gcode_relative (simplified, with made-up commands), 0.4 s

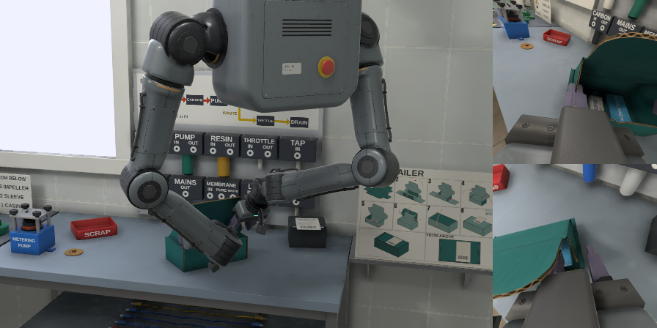R 366 -112 103, 69 -2 -73, -5 -100 -2, 46. L 371 81 95, 94 1 -33, 1 -100 2, 2. Base. Camera -1215 853 731, 83 -51 -23, -53 -85 1

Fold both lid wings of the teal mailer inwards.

T1 G91 G1 X-28.6 Y-28.6 Z32.4 A-0.4 B0.5 C1.0 S45.6
T2 G91 G1 X0.0 Y0.0 Z0.0 A0.0 B0.0 C0.0 S0.0
